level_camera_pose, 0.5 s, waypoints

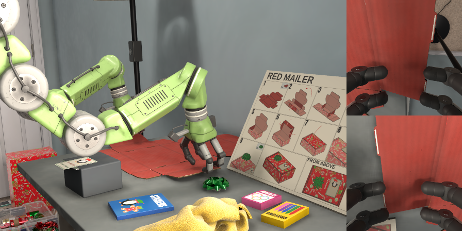R 67 388 1257, 11 97 22, -52 -13 84, 42, tips 18 -30 133, 18 28 130, -18 28 130, -18 -28 130. L -161 387 1655, 24 97 -1, -47 12 87, 41, tips 18 30 131, 18 -27 130, -18 -28 130, -18 28 130. Base. Camera 1169, -1 19 98, 100 5 0
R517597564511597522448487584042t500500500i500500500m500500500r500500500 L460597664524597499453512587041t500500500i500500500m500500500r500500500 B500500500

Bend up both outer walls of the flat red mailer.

R515592567511597523448486584025t500509495 L461592661525597499453513587025t500491497
